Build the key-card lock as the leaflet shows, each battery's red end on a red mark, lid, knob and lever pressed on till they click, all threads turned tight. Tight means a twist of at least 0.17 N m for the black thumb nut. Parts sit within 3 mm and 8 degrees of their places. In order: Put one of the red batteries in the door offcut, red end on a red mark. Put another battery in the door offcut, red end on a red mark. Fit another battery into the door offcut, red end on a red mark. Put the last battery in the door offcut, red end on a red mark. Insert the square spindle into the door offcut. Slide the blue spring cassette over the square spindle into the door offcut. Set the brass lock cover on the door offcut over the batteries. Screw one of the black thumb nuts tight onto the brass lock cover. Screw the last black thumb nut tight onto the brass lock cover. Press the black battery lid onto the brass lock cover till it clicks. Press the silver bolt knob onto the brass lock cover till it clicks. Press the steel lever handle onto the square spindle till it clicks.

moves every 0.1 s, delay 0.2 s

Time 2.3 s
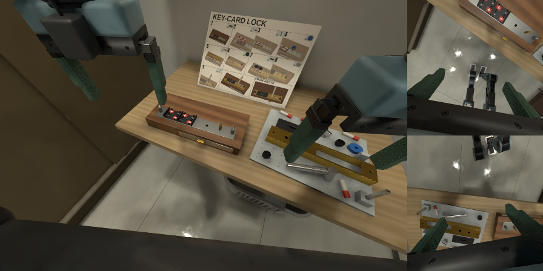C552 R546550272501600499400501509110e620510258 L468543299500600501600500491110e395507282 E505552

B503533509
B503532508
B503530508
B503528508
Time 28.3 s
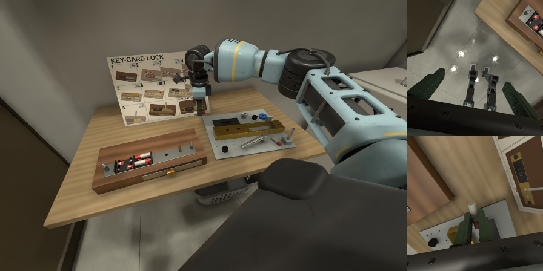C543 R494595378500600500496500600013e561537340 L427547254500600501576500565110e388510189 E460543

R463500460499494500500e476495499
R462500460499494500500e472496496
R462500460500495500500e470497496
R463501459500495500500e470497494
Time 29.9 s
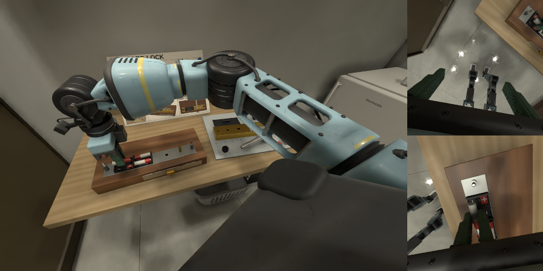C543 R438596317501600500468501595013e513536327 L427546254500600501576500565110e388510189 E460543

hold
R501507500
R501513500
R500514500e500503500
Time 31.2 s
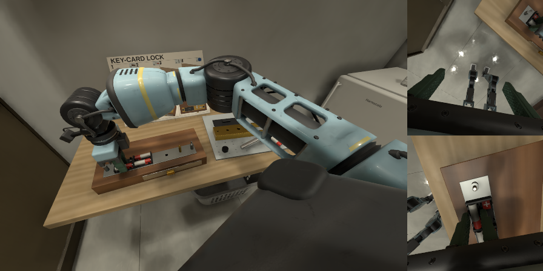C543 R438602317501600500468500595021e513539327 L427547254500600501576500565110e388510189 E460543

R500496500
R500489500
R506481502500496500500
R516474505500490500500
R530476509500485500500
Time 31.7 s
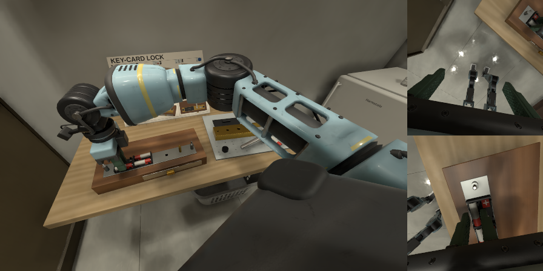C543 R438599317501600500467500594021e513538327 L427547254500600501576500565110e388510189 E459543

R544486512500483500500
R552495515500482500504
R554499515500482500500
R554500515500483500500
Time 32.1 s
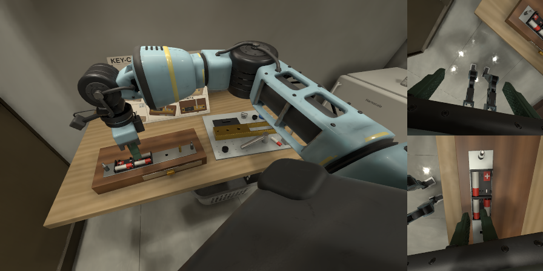C543 R453591321500600500447500585021e526533333 L427547254500600501576500565110e388510189 E460543

R554500515500483500500e555500509
R553500515500483499500e554500505
R554500515500483499500e553503501
R554500515500483499500
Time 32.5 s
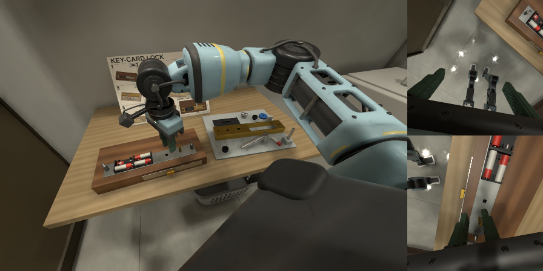C543 R477590327500600500426500567025e550533339 L427546254500600501576500565110e388510189 E460543

R554500515500483499500
R553500516500483500500
R554501515499483499500
R554500515500483499500e550508482
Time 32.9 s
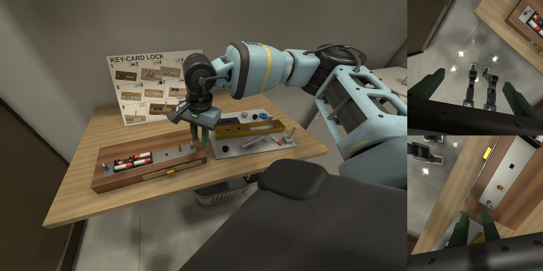C543 R501590334500600500411500546025e574535338 L427546254500600501576500565110e388510189 E460543

R554500515500483499500e550507478
R554500515500483499500
R554501515500483500500
R554500515500483500500
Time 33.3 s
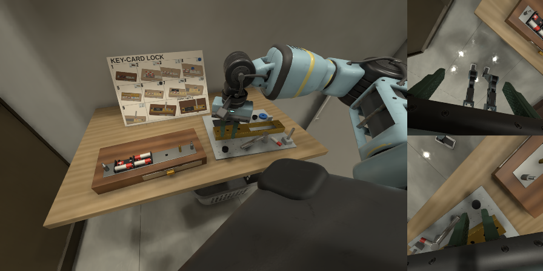C543 R524591340500600499402500521025e597540330 L427547254500600501576500565110e388510189 E460543

R554500515500483499500
R554500515500483499500
R554501515500482499500
R552506514500481499500e524511470
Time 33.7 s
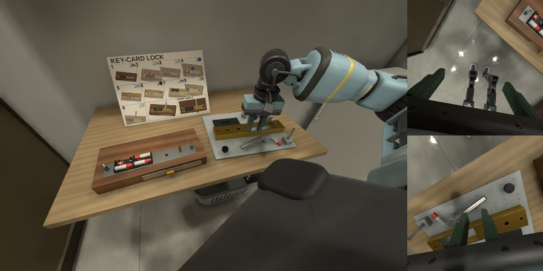C543 R548591347500600499400500496025e616545317 L427547254500600501576500565110e388510189 E460543

R549515513500480500500e519512472
R540522511500481500500e515509478
R526526507501483499500e509505485
R514525503501487499500
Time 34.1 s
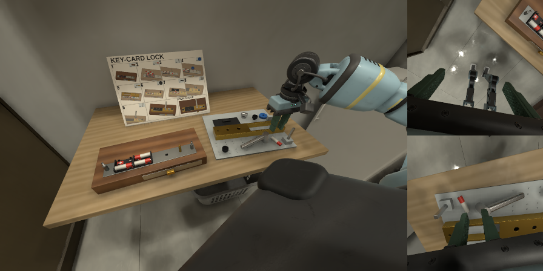C543 R570595352499600499405499468025e627550304 L427546254500600501576500565110e388510189 E460543

R505518502500492500500
R501510501
R499504500500499500500
hold
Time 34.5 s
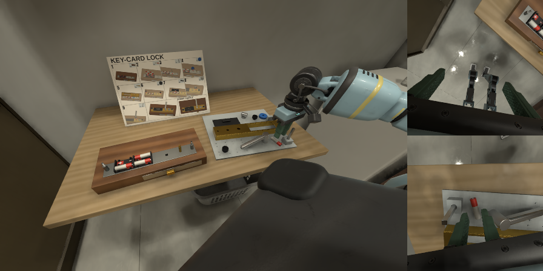C543 R575604354500600499412499452025e629551300 L427546254500600501576500565110e388510189 E460543

R500500500
hold
R500504500
R500512500501500500500
R500517500501499500500
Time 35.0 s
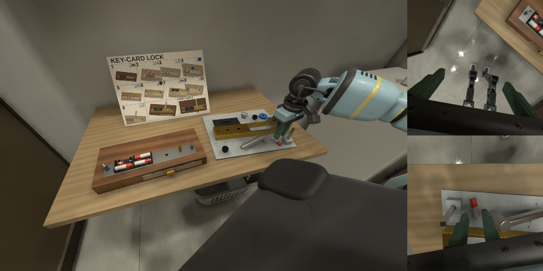C543 R575605354500600499412499452025e629551300 L427546254500600501576500565110e388510189 E460543

R500517500
R500512500
hold
hold
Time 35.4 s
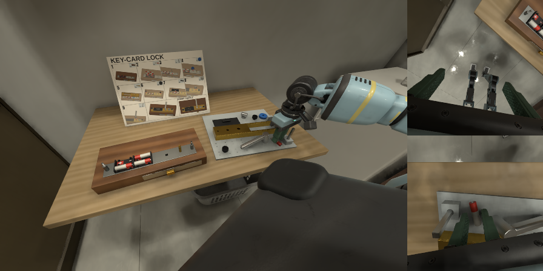C543 R575611354500600499413499451025e629551300 L427546254500600501576500565110e388510189 E460543

R500500500500500500475
hold
hold
hold
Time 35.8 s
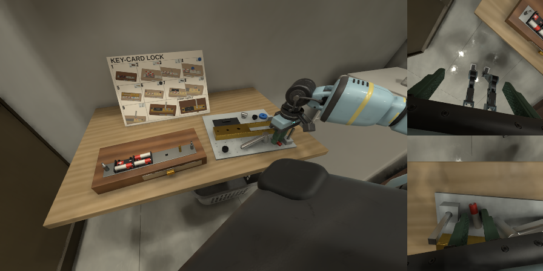C543 R575612354500600500413499451019e629551300 L427546254500600501576500565110e388510189 E460543

hold
hold
R500493500
R500484500500502500500
R499471500500507500500e500504499
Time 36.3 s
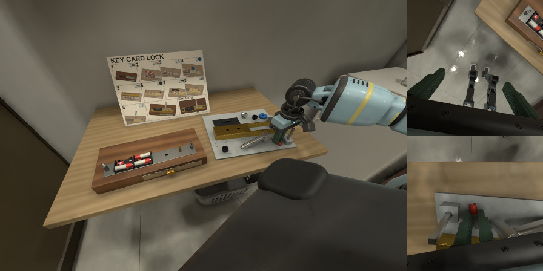C543 R575612354500600499413500451013e629551300 L427546254500600501576500565110e388510189 E460543

R496461499500512500500
R482461496500517500500
R467468492499519500500
R456479490499519500500
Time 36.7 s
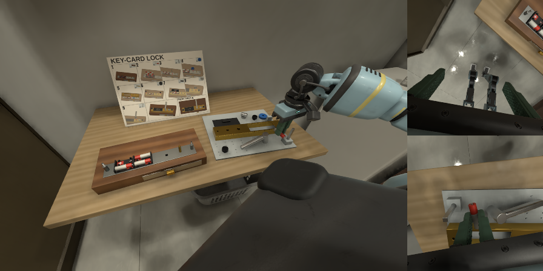C543 R574599354500600500407500464013e629552300 L427547254500600501576500565110e388510189 E460543

R451489489500518500500
R448496489500517500500
R448499488500517501500
R448500488500516501500
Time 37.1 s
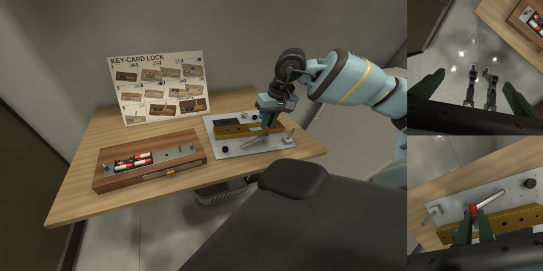C543 R554591349501600500400501491013e622548311 L427547254500600501576500565110e388510189 E460543

R448500488500516501500
R447500489500516501500e461488528 Le500500499
R448500488500516500500
R448499488500516500500
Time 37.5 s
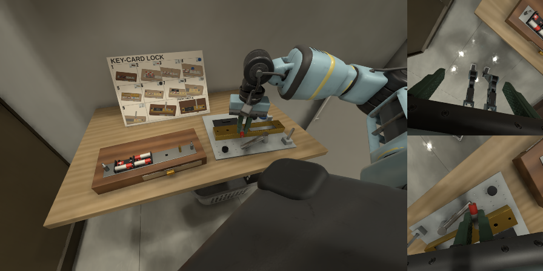C543 R531591344500600500401500515013e608543324 L427547254499600501576500565110e388510189 E460543

R448500488500516501500
R449500488500516501500e451491517
R449500488500516501500e452489513
R448500488500516501500
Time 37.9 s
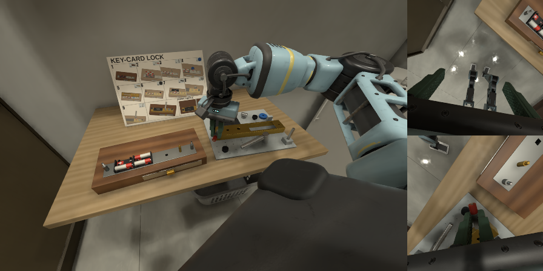C543 R509590339501600500408501539013e588538335 L427546254500600501576500565110e388510189 E460543

R448499488500515500500
R449499489500515500500
R449501488500516501500
R449500488500516501500
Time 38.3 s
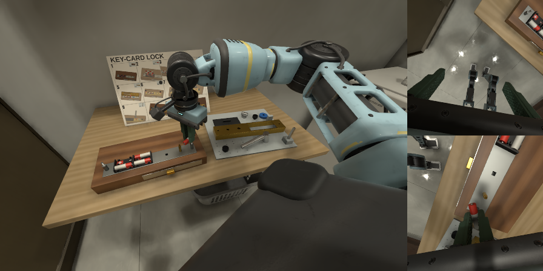C543 R486589334501600500420501559013e565534339 L427546254500600501576500565110e389509189 E460543

R449500488500516500500e450496493
R449500488500516500500e449496489
R449500488500515501500e451498486
R451503488500515500500e451502483
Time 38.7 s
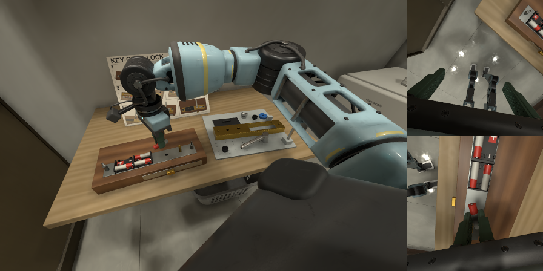C543 R463591329501600500437501577013e542534338 L427547254499600501576500565110e388510189 E460543

R453504490501516500500e453502480
R461508491501515501500
R472512493500512501500
R484511497500508501500
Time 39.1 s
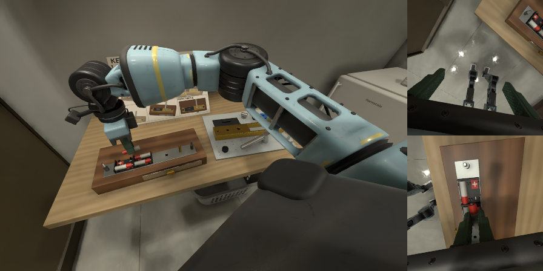C543 R442592324502600500457501590013e520533330 L427547254500600501576500565110e388510189 E459543

R493509499500505500500
R498505500
hold
hold
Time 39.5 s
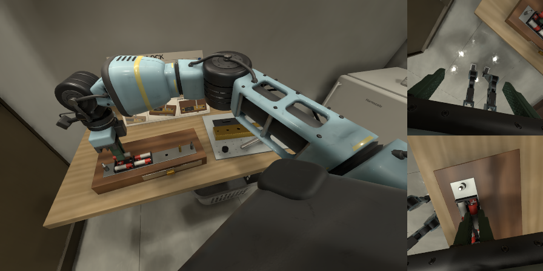C543 R436596322501600500467501595013e512536326 L427547254500600501576500565110e388510189 E460543

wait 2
R500508500
R500514500
R500515500
R500511500
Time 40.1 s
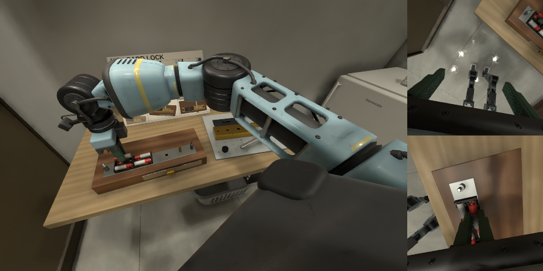C543 R436598323501600500467501594013e512537326 L427547254500600501576500565110e388510189 E460543

hold
R500501500
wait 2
R500501500500500500510
R500501501500500500503
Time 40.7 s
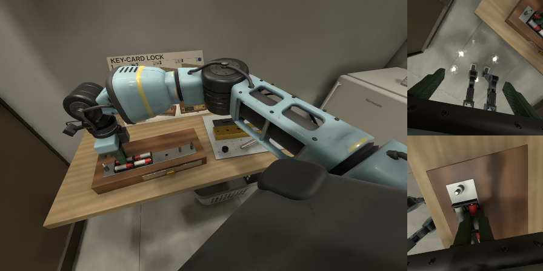C543 R436602323501600500467500594013e512540326 L427547254500600501576500565110e388510189 E460543

R500498501
R501493499
R504485501
R512478503
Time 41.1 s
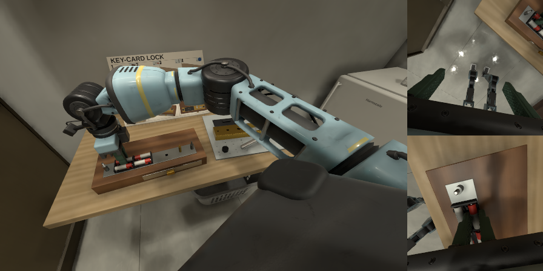C543 R436601323501600500467500594016e512540326 L427547254500600501576500565110e388510189 E460543

R525478505500501501500
R540484509
R549491511500501500513
R551496512e549493517
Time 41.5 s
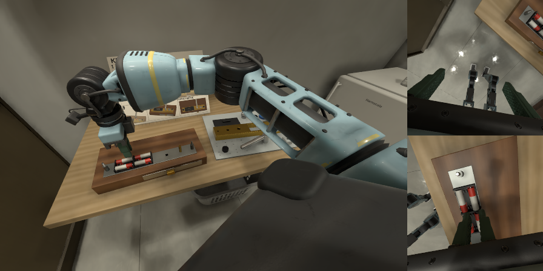C543 R444593324500600500468500595016e518535330 L427547254500600501576500565110e388510189 E460543

R552499511500501499500
R553500511500502499500
R553500512
R552500512499501500500
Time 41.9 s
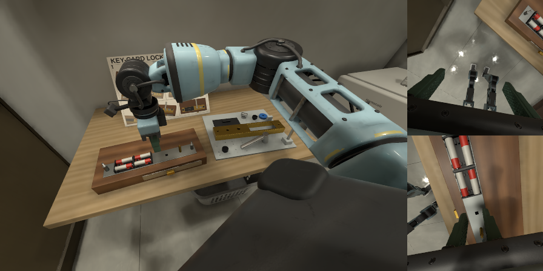C543 R466591329500600501469499595029e540532337 L427547254500600501576500565110e388510189 E460543

R552500511499501500500
R552500512500501500500e553501496
R552500512500501499500
R552500511500502499500
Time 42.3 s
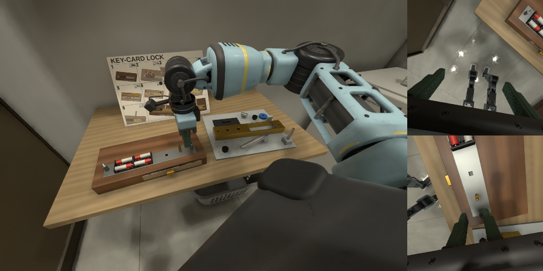C543 R490591334500600500471500596029e563534340 L427547254500600501576500565110e388510189 E460543

R552500511
R552500512500501500500
R553500512
R553500511500501499500
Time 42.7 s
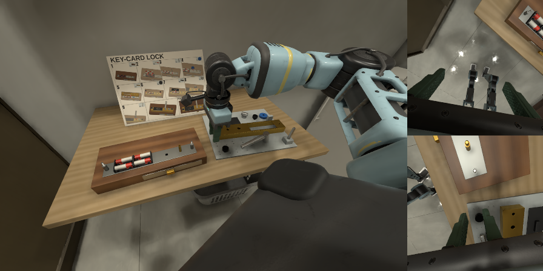C543 R513591339500600500473500596029e587536335 L427546254500600501576500565110e388509189 E460543

R552500511500502499500
R552500512
R553501511
R553500511500501499500
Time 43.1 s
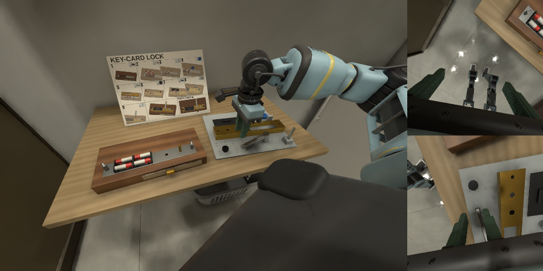C543 R536591344500600500475500597029e607542324 L427546254500600501576500565110e388510189 E460543

R552500512
R552500511500502500500
R552500511e521512471 Le499500500
R551500511500501499500e517513474
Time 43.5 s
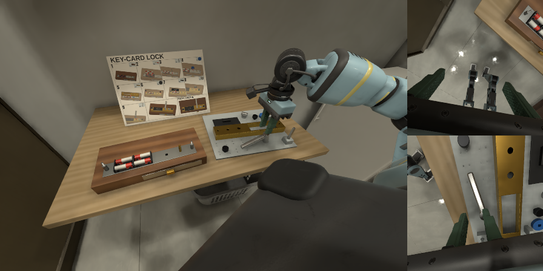C543 R559591349499600500476500597029e622548311 L427546254500600501576500565110e388510189 E460543

R545501509500501499500
R538501508
R528500506
R518499504
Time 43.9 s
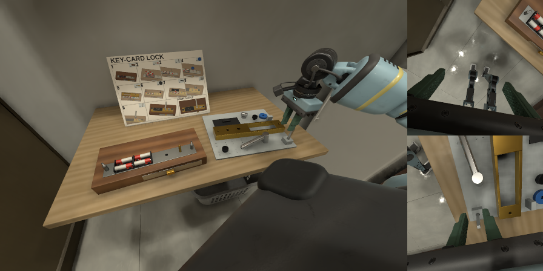C543 R579591353499600499478500598029e630553299 L427546254500600501576500565110e388510189 E460543

R510500502
hold
R500500500500501500500
hold
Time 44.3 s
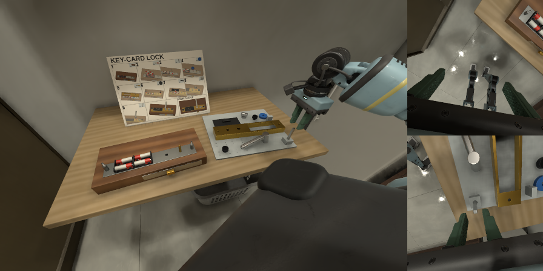C543 R587591354500600499478500598029e632554295 L427546254500600501576500565110e388510189 E460543

hold
R500506501500502500500
R500514501500503500500
R500523500500502500500
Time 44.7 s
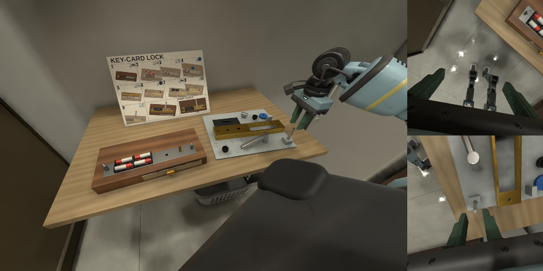C543 R586592354500600500479500598029e632554295 L427546254500600501576500565110e388510189 E460543

R499527500
R500522500
R500514500
R500506500
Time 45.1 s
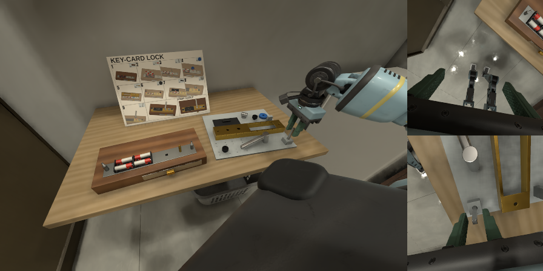C543 R586602355500600499482501598029e632553294 L427546254500600501576500565110e388510189 E460543

R500502500
hold
R500500499500500500471
hold
hold
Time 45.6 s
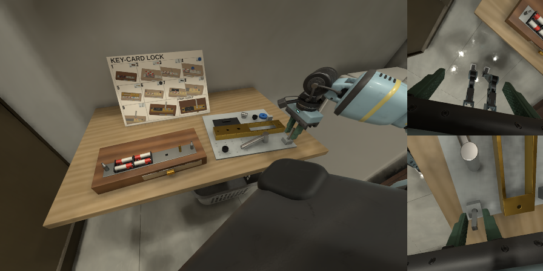C543 R586604355499600500482500598029e633553294 L427546254500600501576500565110e388510189 E460543

hold
hold
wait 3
R500493500
R499485500
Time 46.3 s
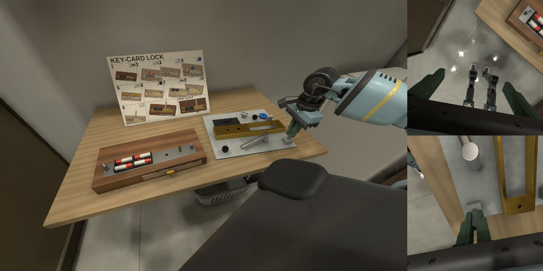C543 R586604354499600500482500598007e633553293 L427546254500600501576500565110e388510189 E460543

R494473499e496501507
R486465497e495500510
R473466495e491494518
R461472492e487490524
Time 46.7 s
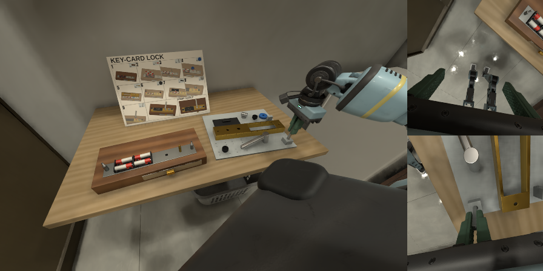C543 R585598354499600499482500598007e632553294 L427546254500600501576500565110e388510190 E460543

R454478490e483491527
R451482490
R450487490500499500500
R450491490500498500500
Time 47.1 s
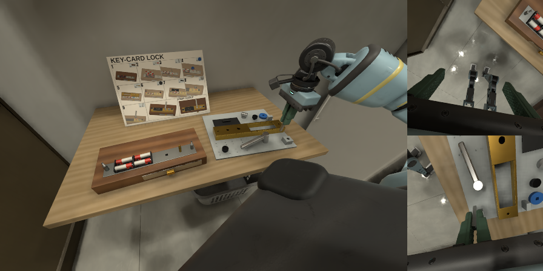C543 R570585351500600500481500598007e627550304 L427546254500600501576500565110e388510190 E460543

R449495490500498501500
R449497490500498501500
R449499489500498501500
R448500489500498500500
